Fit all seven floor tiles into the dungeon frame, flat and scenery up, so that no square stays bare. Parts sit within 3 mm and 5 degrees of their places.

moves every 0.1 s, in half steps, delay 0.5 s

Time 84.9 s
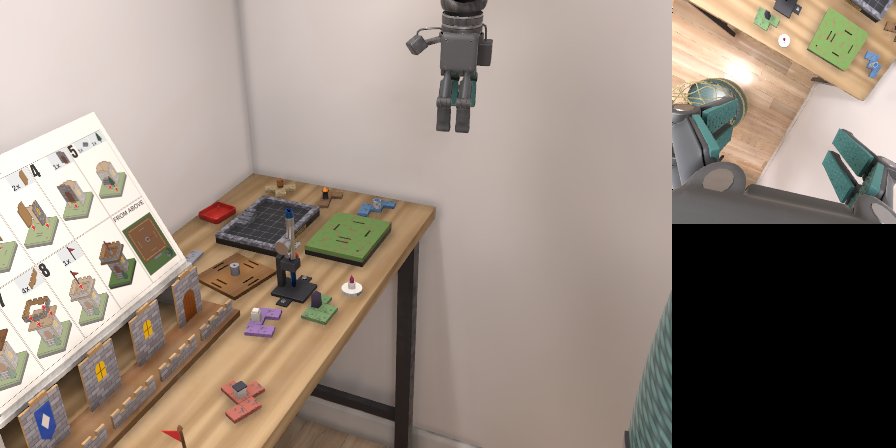C529 R547601523500600500525500597112e586474431

hold
B504500497
B515500490
R497500500 B530499480
B543499471
R496504502 B551498467
B556498463
R503498500 B557498463
B553498466
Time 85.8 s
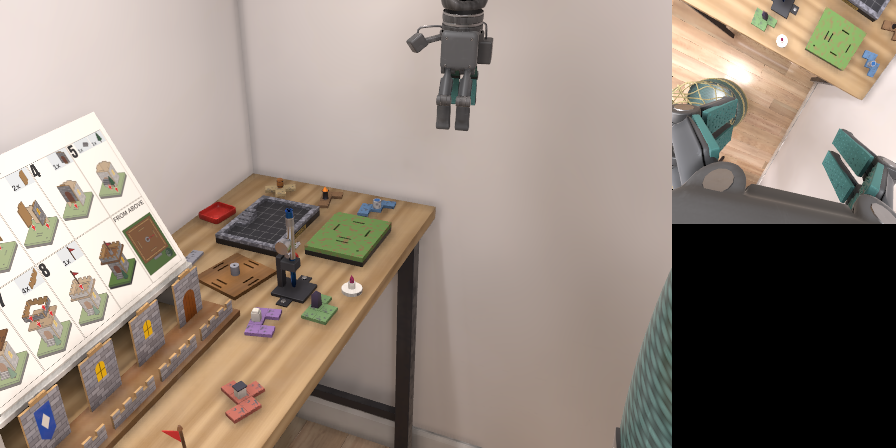C529 R547600526499600501528500596112e582474434

B545499471
B534499479
B519500487
R502496497
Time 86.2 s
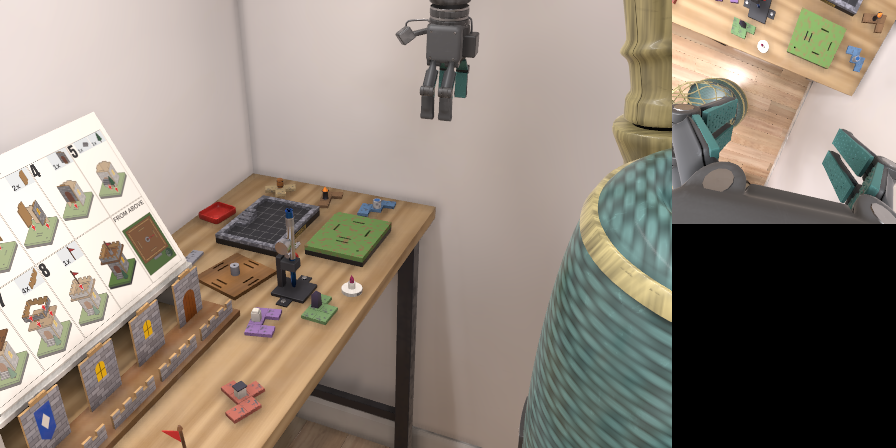C529 R543601540500600500539500592112e569474444

hold
R501498496
hold
hold
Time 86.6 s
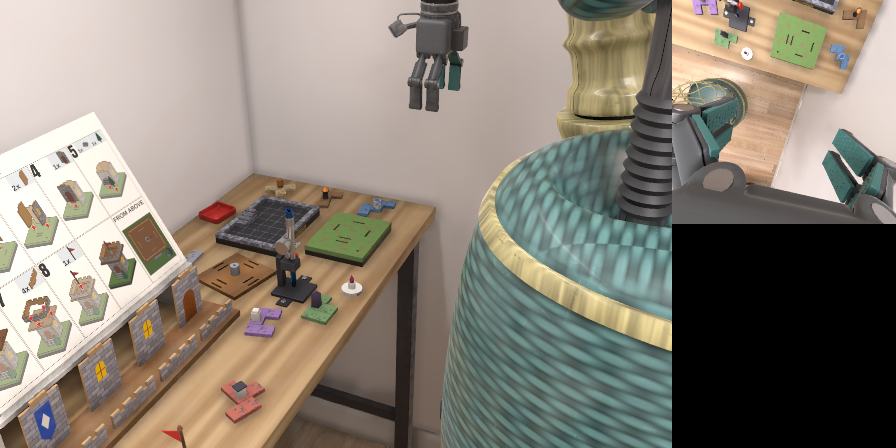C529 R542601549500600500545500589112e561474451

hold
hold
hold
hold
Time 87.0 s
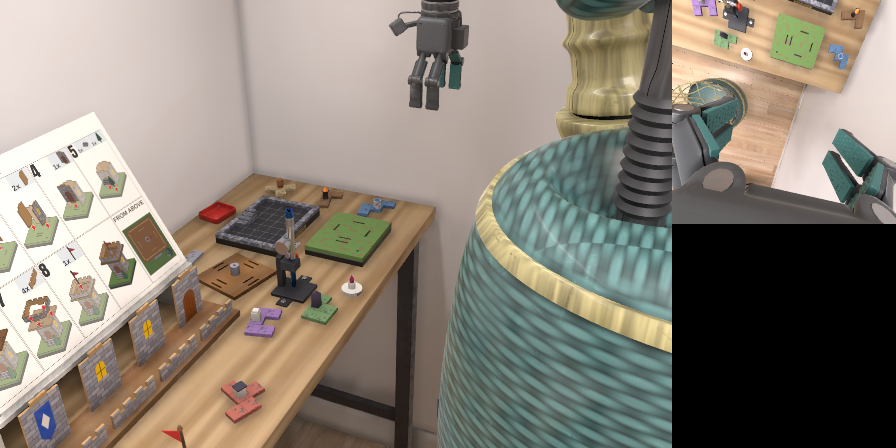C529 R542601549500600500545500589112e561474451

R499508502500500500480e488502503
R495516503500500500460e470506509
R485526516e444516520
R474536530500502500460e418526530
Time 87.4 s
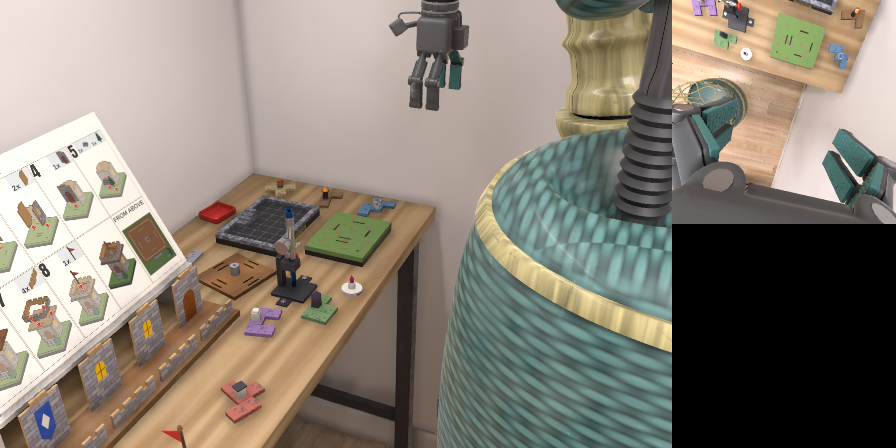C529 R542601549500600500545500589112e561474451

R459548546500502500477e396540545
R447556560500502500473e412546563
R440564573e439550581
R438568579502502501500
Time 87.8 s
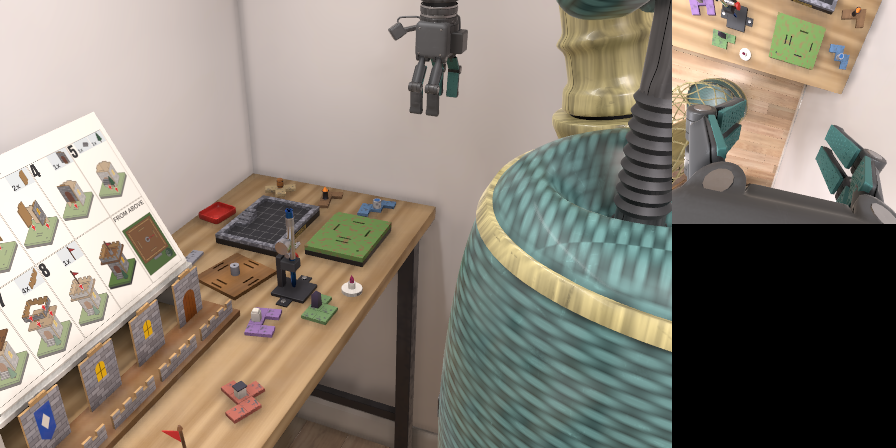C529 R541603550500600500545500589086e558474452

R433572582502504501500
R430576582
R430580582502502501500e449574587
R430580582502504501500e447582583
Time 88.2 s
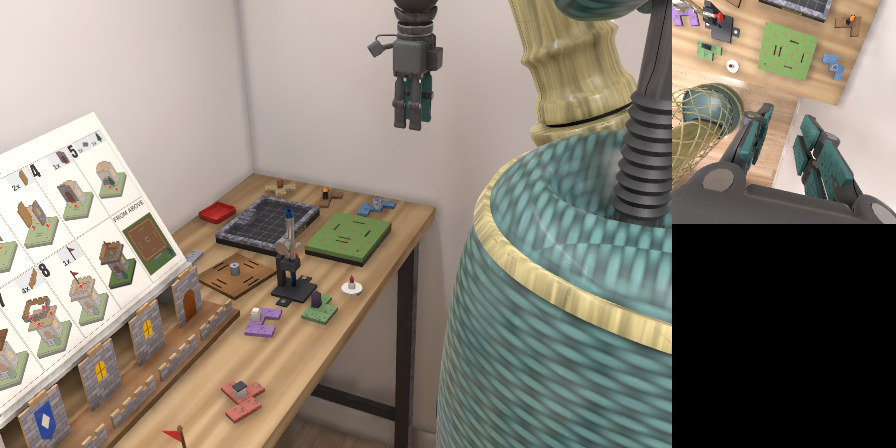C529 R532614561500600500546500589031e539482463

R430578582
R430578582502502501500
R433574582502504501500
R433570582
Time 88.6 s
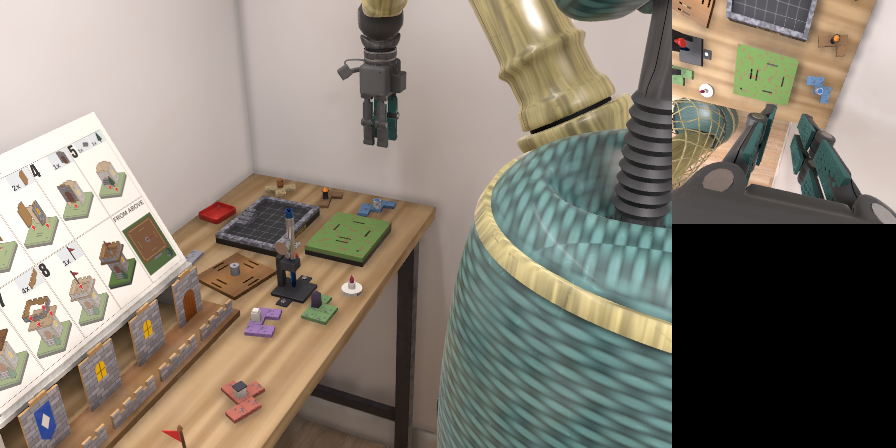C529 R517631579500600499548501588031e528496483

R436562575e465594554
R444556565503502502500e470588545
R455548551e482572536
R470540535502502501500e491556528
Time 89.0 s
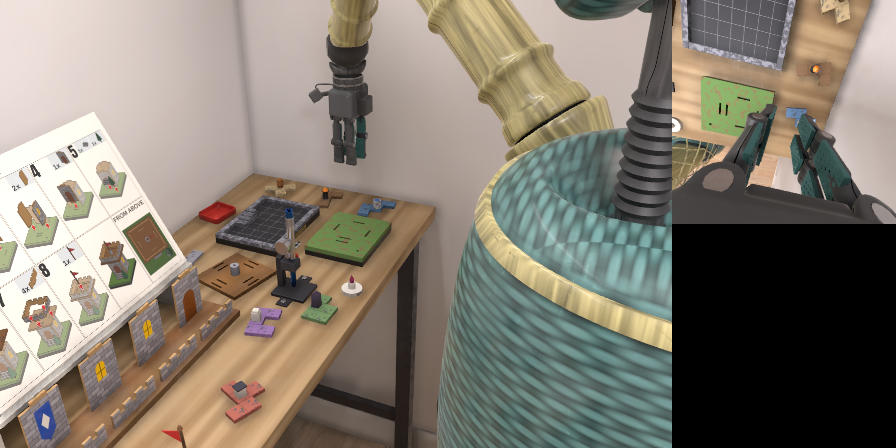C529 R500651600501600499550501586031e515521505

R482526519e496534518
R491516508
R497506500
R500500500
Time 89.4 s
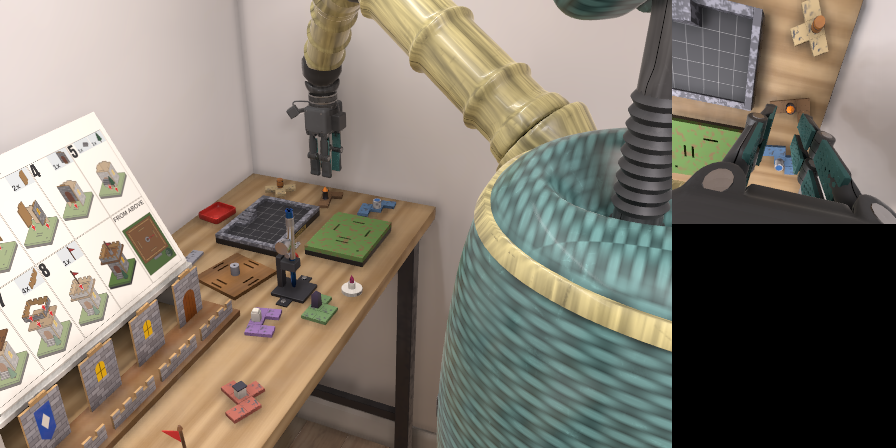C529 R489663614500600499551501586031e509537514

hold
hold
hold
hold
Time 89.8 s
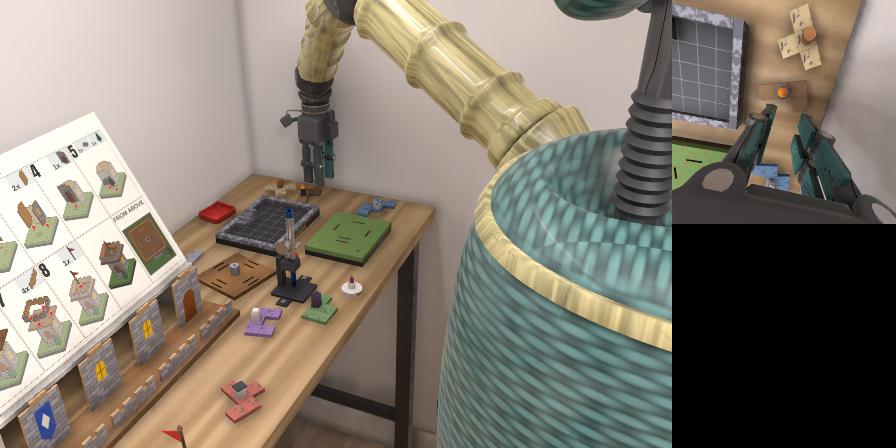C529 R486669618500600499552501585031e508546518

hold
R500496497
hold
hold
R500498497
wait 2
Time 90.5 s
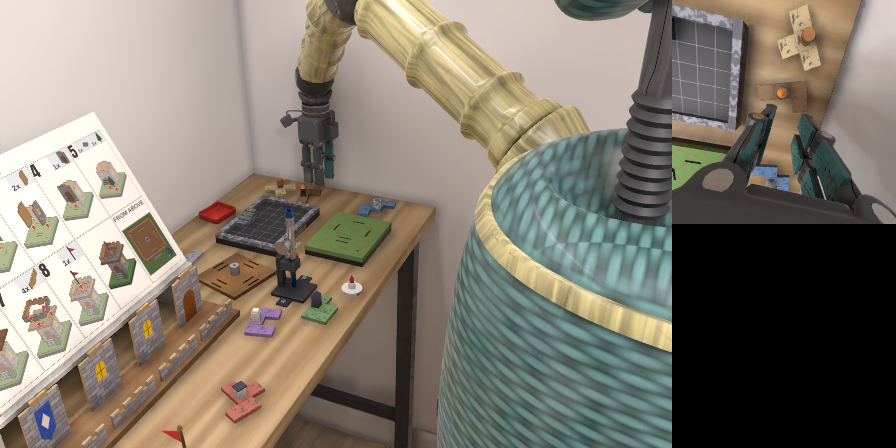C529 R486669618500600500552500585031e508546519

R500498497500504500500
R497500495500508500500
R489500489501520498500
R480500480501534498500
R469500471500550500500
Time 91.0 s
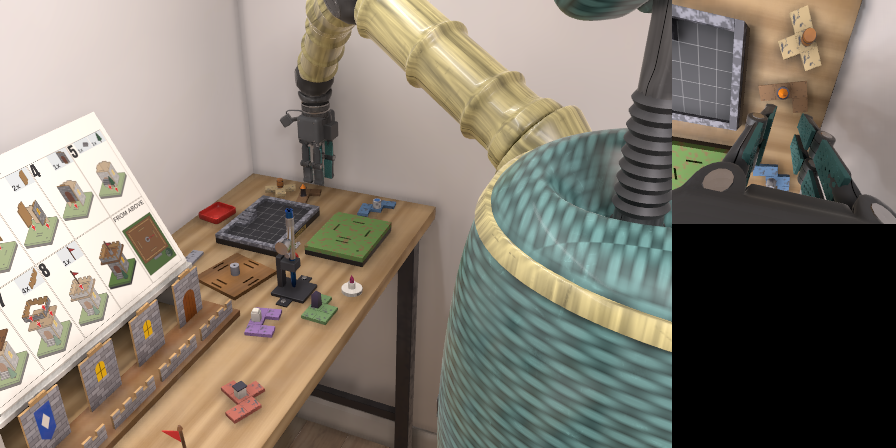C529 R486668618500600500552500585031e508546518

R464500464500564500500
R461500462501572498500
R458502459500576500500e441514449
R458502459500578500500
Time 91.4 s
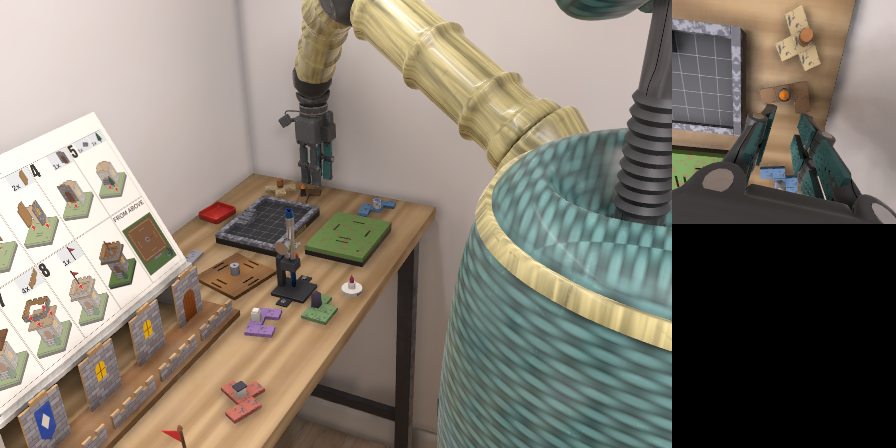C529 R484669616500600500562500579031e506546517

R458502459500576500500
R461502459500572500500
R463500463500570500500e454518451
R469502471500558500500
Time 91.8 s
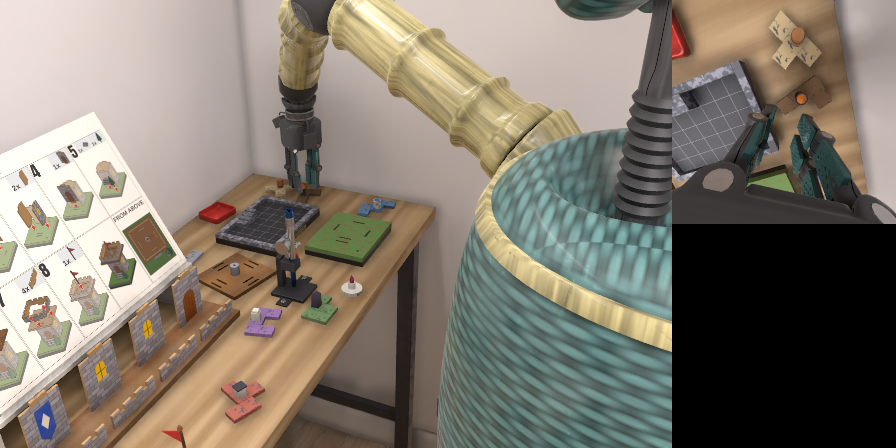C529 R476669609500600500592500540031e496547509

R477502477500542500500
R487502487500524500500
R495500493500512500500
R498500496
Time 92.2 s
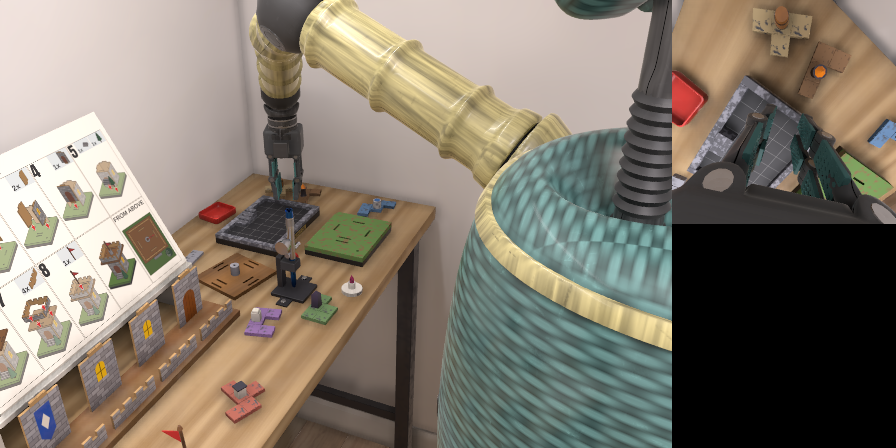C529 R467670600500600500599500484031e485550499

hold
hold
hold
R500492497
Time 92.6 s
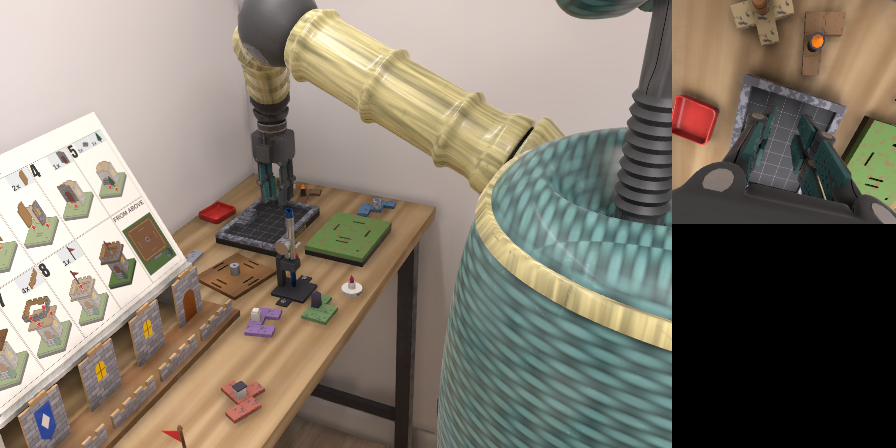C529 R463670596500600500590500457031e479553492

R501484493
R500482487
R499486482
R500492484
R502494491
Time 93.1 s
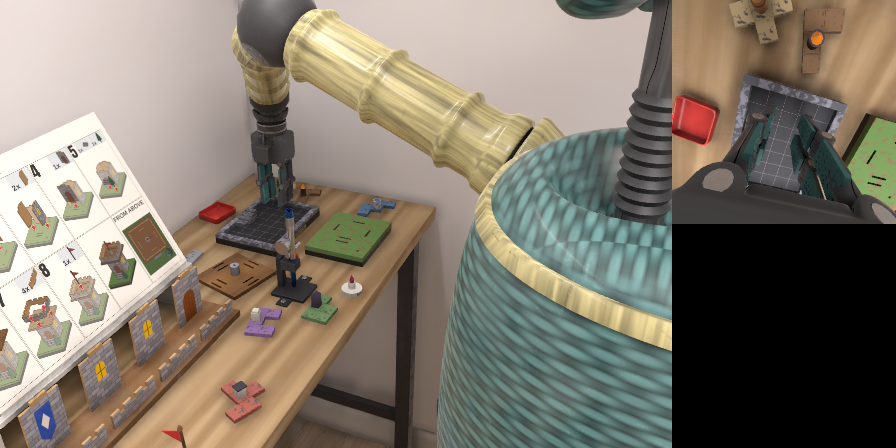C529 R463670596500600500590500456031e478553492

hold
hold
R498500499
hold
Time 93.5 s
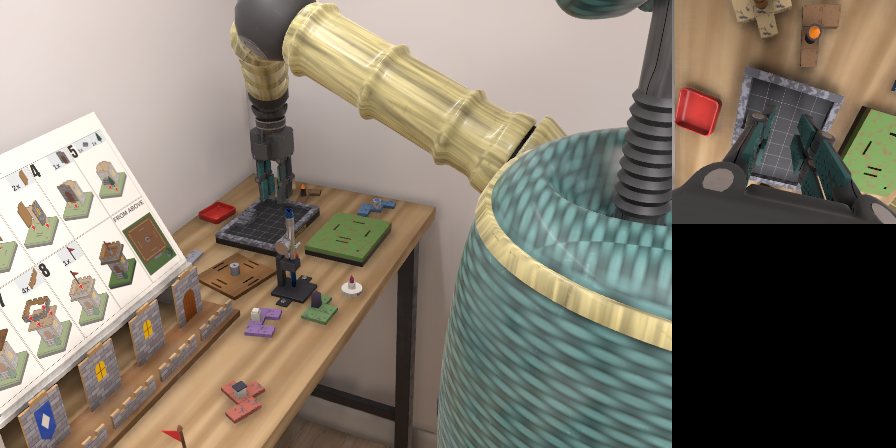C529 R463667593500600500590500456031e478550489

hold
hold
R500498497
R502498494
R504498488
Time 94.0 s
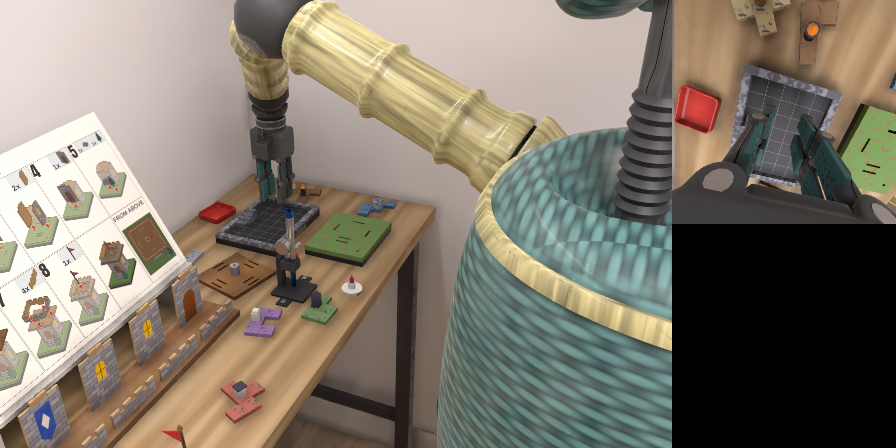C529 R463667592500600500590500456031e478549489

R506498482
R507498475
R508498471
R508498473e492492478
R508498481e494496482
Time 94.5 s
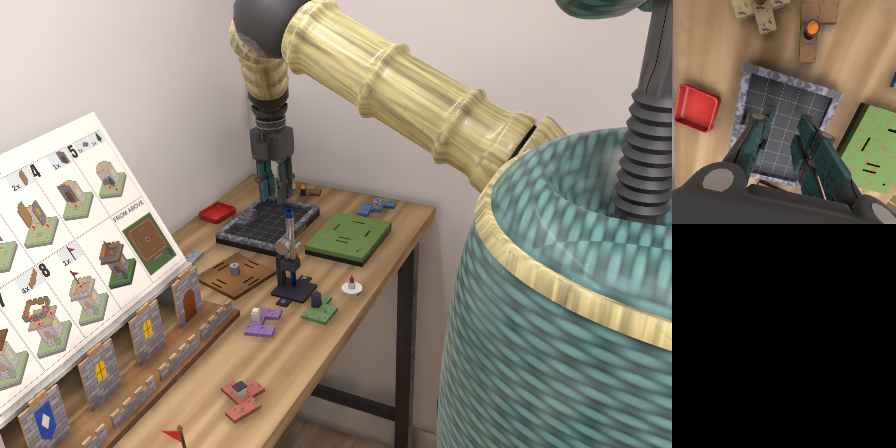C529 R463667592500600500590500456031e478549488

R504500488e497496490
R503500492e499496494
Re500498497
hold
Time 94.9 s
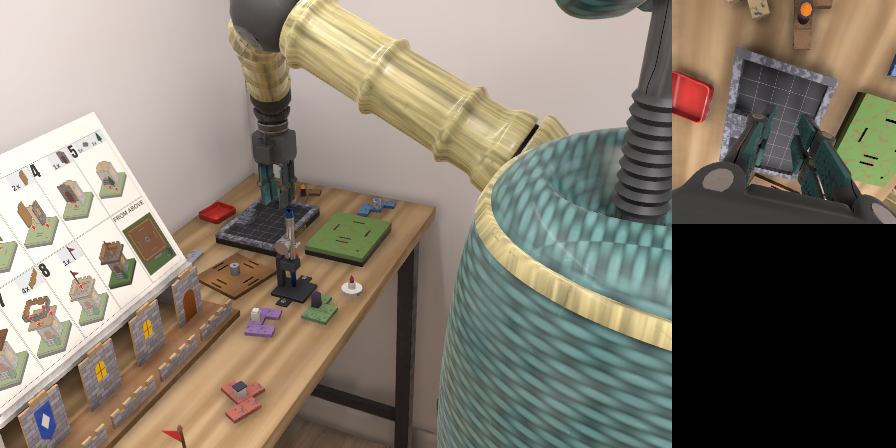C529 R464667586499600500590501456031e478546485

hold
hold
hold
R500500500
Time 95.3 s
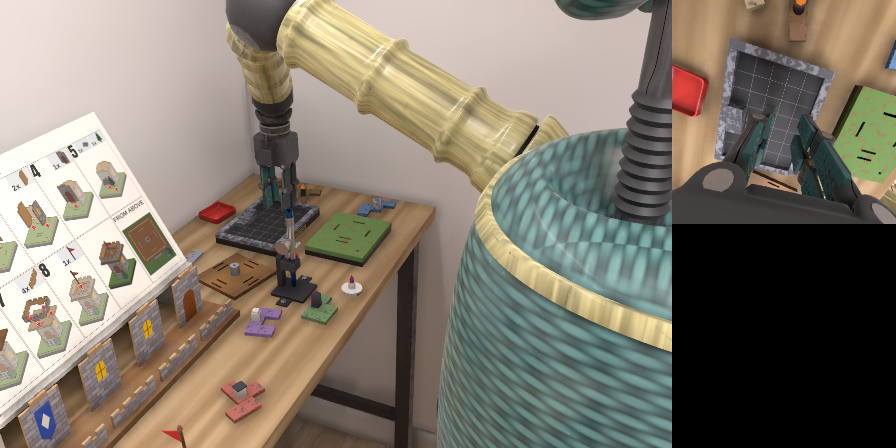C529 R466667584500600500590500456031e477545482

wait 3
R500510500
R502520501
R503530500
R501534498
R500530500
